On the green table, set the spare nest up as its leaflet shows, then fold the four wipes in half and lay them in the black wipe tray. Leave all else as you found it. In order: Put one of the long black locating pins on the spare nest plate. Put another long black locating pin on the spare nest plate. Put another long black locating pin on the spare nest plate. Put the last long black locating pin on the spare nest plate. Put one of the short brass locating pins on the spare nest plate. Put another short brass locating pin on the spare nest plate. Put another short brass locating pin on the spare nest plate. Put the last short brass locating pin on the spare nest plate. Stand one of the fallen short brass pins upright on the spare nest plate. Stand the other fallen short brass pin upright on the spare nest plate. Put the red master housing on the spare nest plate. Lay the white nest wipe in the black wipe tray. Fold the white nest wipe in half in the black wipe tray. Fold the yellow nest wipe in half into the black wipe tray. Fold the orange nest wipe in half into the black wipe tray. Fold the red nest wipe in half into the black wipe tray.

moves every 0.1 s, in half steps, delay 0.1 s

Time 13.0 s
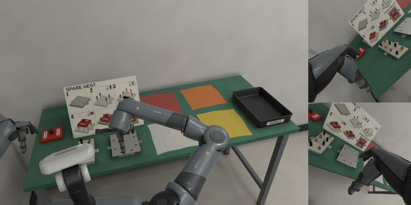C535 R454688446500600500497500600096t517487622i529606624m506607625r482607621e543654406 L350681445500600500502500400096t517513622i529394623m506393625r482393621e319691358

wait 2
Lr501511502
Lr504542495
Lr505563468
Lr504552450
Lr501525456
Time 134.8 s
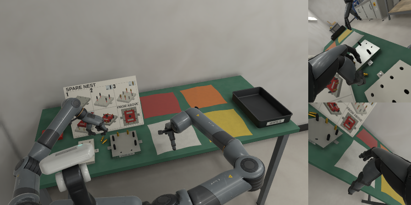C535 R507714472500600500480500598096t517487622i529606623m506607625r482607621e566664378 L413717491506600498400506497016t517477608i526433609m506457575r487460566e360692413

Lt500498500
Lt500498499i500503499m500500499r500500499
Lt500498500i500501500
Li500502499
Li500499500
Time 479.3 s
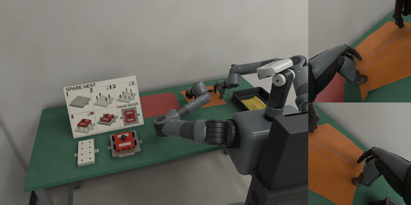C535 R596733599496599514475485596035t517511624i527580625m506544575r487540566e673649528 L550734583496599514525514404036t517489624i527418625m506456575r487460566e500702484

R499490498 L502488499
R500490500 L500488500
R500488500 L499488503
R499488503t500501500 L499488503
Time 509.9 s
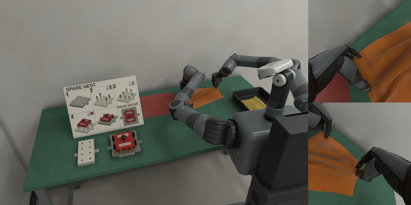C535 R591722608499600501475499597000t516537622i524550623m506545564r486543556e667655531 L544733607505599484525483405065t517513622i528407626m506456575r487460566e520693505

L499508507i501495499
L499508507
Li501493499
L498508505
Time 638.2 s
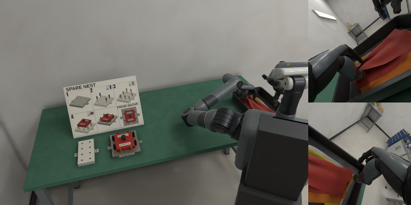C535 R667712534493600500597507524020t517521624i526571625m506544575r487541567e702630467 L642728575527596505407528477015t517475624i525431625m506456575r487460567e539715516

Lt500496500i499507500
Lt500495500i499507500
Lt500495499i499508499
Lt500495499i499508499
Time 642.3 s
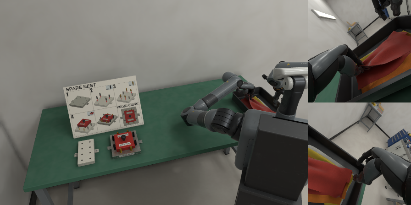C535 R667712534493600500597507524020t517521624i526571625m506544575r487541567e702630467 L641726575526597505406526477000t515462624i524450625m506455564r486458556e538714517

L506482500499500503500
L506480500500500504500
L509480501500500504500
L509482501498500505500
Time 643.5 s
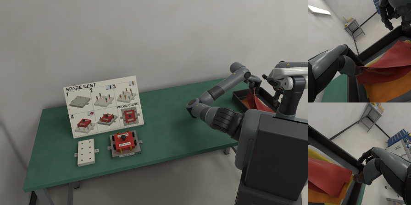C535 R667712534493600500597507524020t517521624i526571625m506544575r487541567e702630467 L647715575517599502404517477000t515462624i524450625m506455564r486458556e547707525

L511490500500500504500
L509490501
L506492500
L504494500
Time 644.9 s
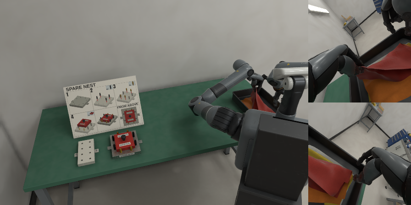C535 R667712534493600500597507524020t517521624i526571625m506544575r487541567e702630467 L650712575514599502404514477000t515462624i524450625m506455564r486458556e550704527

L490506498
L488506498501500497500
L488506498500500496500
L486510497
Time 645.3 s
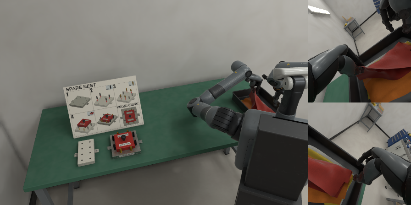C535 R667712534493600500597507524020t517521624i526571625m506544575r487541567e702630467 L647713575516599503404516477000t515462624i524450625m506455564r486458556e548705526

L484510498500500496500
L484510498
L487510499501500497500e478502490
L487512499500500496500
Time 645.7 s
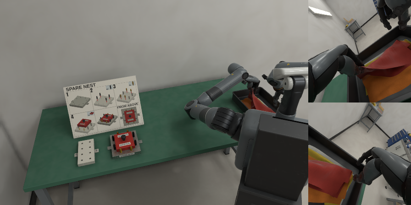C535 R667712534493600500597507524020t517521624i526571625m506544575r487541567e702630467 L644716574519598503405519477000t515462624i524450625m506455564r486458556e544707523

L489514500502500495500
L491516499502500495500
L496516500502500495500
L496518502500500496500
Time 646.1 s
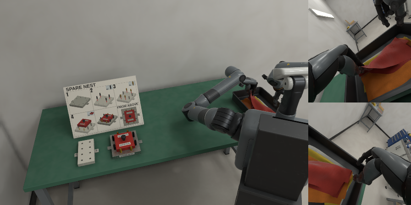C535 R667712534493600500597507524020t517521624i526571625m506544575r487541567e702630467 L642719574523597504406523477000t515462624i524450625m506455564r486458556e540710520

L498518501500500496500
L498518501502500495500
L498516501502500495500
L498514501
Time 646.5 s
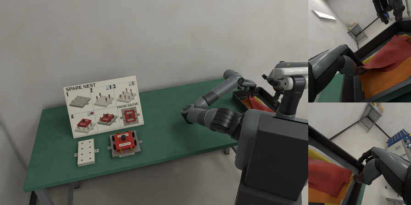C535 R667712534493600500597507524020t517521624i526571625m506544575r487541567e702630467 L642723575526596505406527477000t515462624i524450625m506455564r486458556e539712519

L498510501501500497500
L500510500501500497500
L499506498
L499502498499500498500
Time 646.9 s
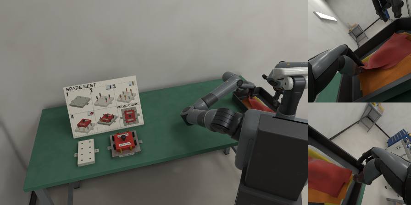C535 R667712534493600500597507524020t517521624i526571625m506544575r487541567e702630467 L642725575528596506407529477000t515462624i524450625m506455564r486458556e538713517

L500500500
hold
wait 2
L497498499t502489496i499509496m500501502r500500502
Lt502500499i501496500m500500506r500501505
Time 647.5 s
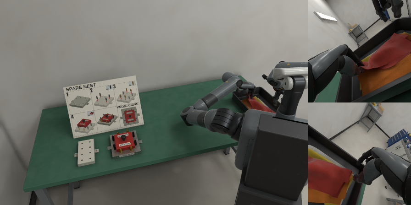C535 R667712534493600500597507524020t517521624i526571625m506544575r487541567e702630467 L642725575529596505407529477000t515462624i524450625m506455564r486458556e538714517

L497498499t501508499i501485501m500502509r500504508
L497498499t502509500i501486500m500501508r500502507
Lt501509500m500500505r500500506
L497498499t500504500i500497499m500499503r500499503
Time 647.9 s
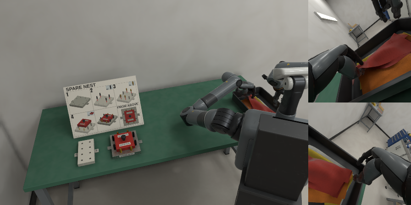C535 R667712534493600500597507524020t517521624i526571625m506544575r487541567e702630467 L641725575529596505407529477007t517470624i525436625m506457574r487460565e537714517

Lt500501500
L497498499i500501500
hold
hold
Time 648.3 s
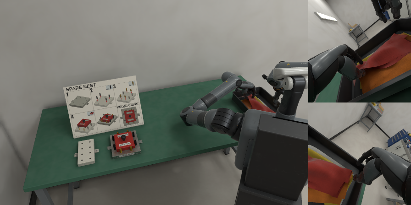C535 R667712534493600500597507524020t517521624i526571625m506544575r487541567e702630467 L641724574529596505407529477009t517471624i525437625m506456575r487460566e537713517

hold
L497500499t500497500i500502500
L493498499t500495500i500504500
L492498497
L493498499t500496500i500504500
L495496498t500496500i500504500
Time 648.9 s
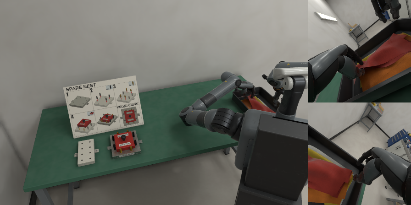C535 R667712534493600500597507524020t517521624i526571625m506544575r487541567e702630467 L639724574529596505407529477003t517467624i525440625m506456575r487460566e536713516

L495496498t500496500i500504500
L495498498t500496500i500505500
L495498498t500496500i500505500
L496498500t500496500i500505500
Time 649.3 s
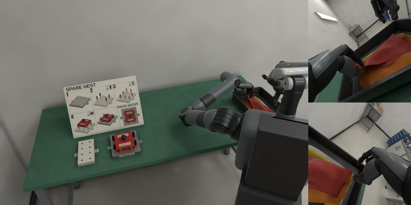C535 R667712534493600500597507524020t517521624i526571625m506544575r487541567e702630467 L638724574529596505407529477000t517463624i524444625m506456575r487460566e535713516

Lt500496500i500505499
Lt500495500i500506499
Lt500493499i499506498
Lt500493499i499505498
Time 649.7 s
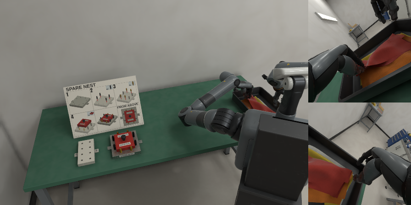C535 R667712534493600500597507524020t517521624i526571625m506544575r487541567e702630467 L638724574529596505407529477000t517461624i524447625m506456575r487460566e535713515

Lt501492497i499508497m500500499
Lt502487495i499513495m500500497r500500497
L502498499t503484494i499517494
L502496499m500500497r500500497
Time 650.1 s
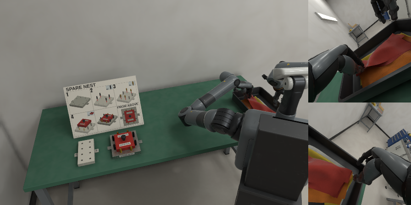C535 R667712534493600500597507524020t517521624i526571625m506544575r487541567e702630467 L638724574529596505407529477000t516460624i524448625m506456573r487460565e535713515

L502494499501500502500m500500497r500500497
L504490500499500503500m500500497r500500497
L506486500500500504500m500500497r500500497
L508486499500500504500m500500497r500500497
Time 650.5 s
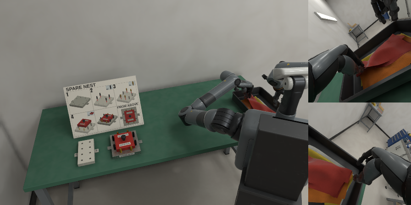C535 R667712534493600500597507524020t517521624i526571625m506544575r487541567e702630467 L638722574528596505407528477000t515459624i524448625m506456570r487460562e535712516

L508484499500500504500m500500497
L507484501498500505500m500500497r500499498
L507484501m500500497r500499498
L508484499499500503500m500500497
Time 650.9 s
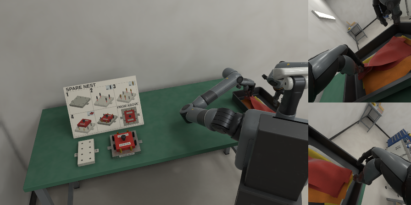C535 R667712534493600500597507524020t517521624i526571625m506544575r487541567e702630467 L640719574524597505406524477000t515459624i524448625m506456566r487459559e537710519

L508486499500500504500m500499498r500499499
L506486500500500504500
L504490500499500503500r500499499
L504494500
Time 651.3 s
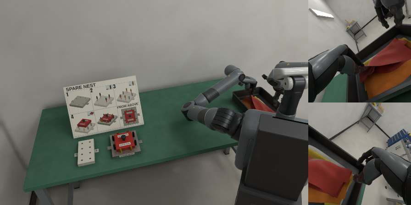C535 R667712534493600500597507524020t517521624i526571625m506544575r487541567e702630467 L641716574521598504405522477000t515459624i524448625m506455563r487458557e539708521

L502498499
hold
hold
hold
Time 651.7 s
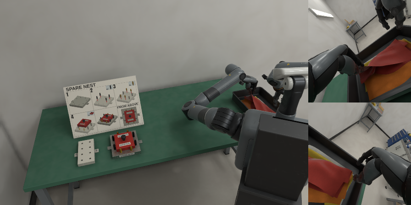C535 R667712534493600500597507524020t517521624i526571625m506544575r487541567e702630467 L642715574521598504405521477000t515459624i524448625m506455563r486457556e540707522

hold
R499500498 L500498500
R497500499 L500496500
R496500500501500497500 L503494501499500503500
R491500499 L503492501
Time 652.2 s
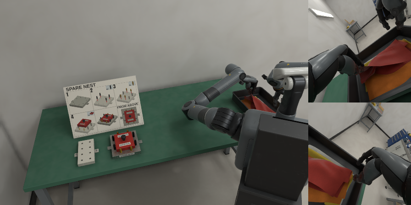C535 R667712534493600500597507524020t517521624i526571625m506544575r487541567e702630467 L642715574521598504405521477000t515459624i524448625m506455563r486457556e540707522

R489502500501500497500 L503490503499500503500
R487502501502500495500 L503488503
R485502500502500495500 L503486503499500503500
R482504499502500495500 L504484505500500504500
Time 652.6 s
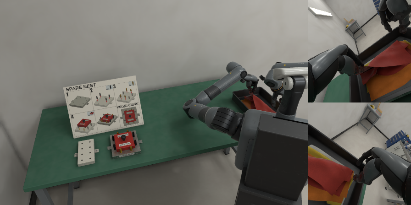C535 R665712534496600501597503524020t517521624i526571625m506544575r487541567e700629468 L642713574519598503405519477000t515459624i524448625m506455563r486457556e542706523

R482504499501500493500 L506484504500500504500
R482502499 L506482504500500504500
R480502500502500495500 L504482505500500504500
R480502500501500493500 L506482504500500504500
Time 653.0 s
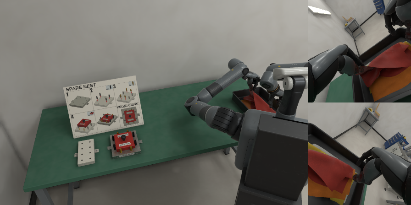C535 R661713534500600502597499524020t517521624i526571625m506544575r487541567e695629471 L643709575515599502404515477000t515459624i524448625m506455563r486457556e544703526

R480502500501500493500 L506484504498500505500
R480504500502500495500 L506484504
R480504500502500495500 L506482504499500503500
R482502499502500495500 L504482505500500504500
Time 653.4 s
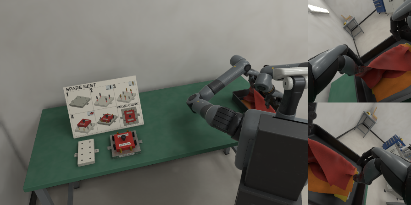C535 R656714534506600504597493524020t517521624i526571625m506544575r487541567e689630474 L645705576512599501403512477000t515459624i524448625m506455563r486457556e548699528

R482502499501500493500 L506482504500500504500
R482504499501500493500 L506484504500498504500
R483504501502500495500 L504486505499498503500
R486502502 L503488503499500503500
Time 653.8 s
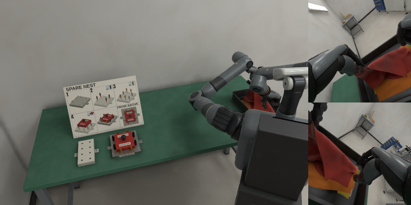C535 R653715534510599505596489524020t517521624i526571625m506544575r487541567e685630475 L646702577509600501403509476000t515459624i524448625m506455563r486457556e550697530

R489500500501500497500 L503490503
R493500499500500496500 L503492503499500503500
R496500500 L503494501
R496502500
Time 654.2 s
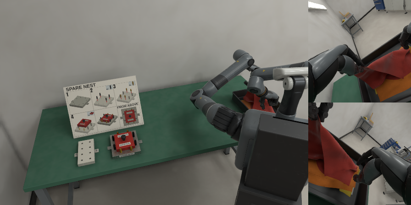C535 R651715534513599505596486524020t517521624i526571625m506544575r487541567e681630477 L646700578507600500403507476000t515459624i524448625m506455563r486457556e553695531

L500498500
hold
hold
hold
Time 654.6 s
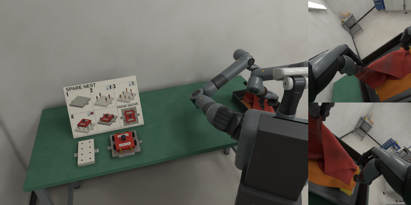C535 R650715534513599505596486524020t517521624i526571625m506544575r487541567e681631477 L646699578507600500403507476000t515459624i524448625m506455563r486457556e553695531

R500498500t500499500i500501500
R498498501500498500500
R498500501498494501500
R497500503497492499500e497494497 L500500500
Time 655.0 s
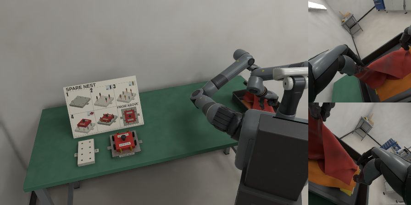C535 R650715534513599505596486525021t517521624i526571625m506544575r487541567e681630477 L646699578507600500403507476000t515459624i524448625m506455563r486457556e553695531

R497500503497490499500
R494498502496486500500 L500502500
R493498505494484500500 L501502502
R494500507494482500500
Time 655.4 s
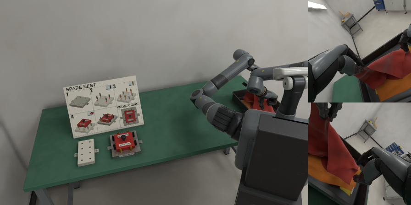C535 R649715535513599503593487534021t517521624i526572625m506544575r487541567e681630476 L646700578507600500403507476000t515459624i524448625m506455563r486457556e553695531

R492500506494480500500 L503500501
R490498507494476500500 L503502501
R491498508493474499500
R491498508491472499500 L501502502
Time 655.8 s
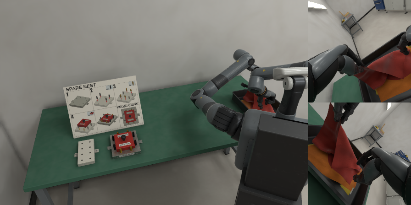C535 R647715536513599500586489550021t517521624i526572625m506544575r487541567e682629476 L647700579507600500403507476000t515459624i524448625m506455563r486457556e553695531

R488498507491470499500
R487500510492468501500 L501502502
R489500509490468502500 L501502502
R489498509489470500500 L503502501
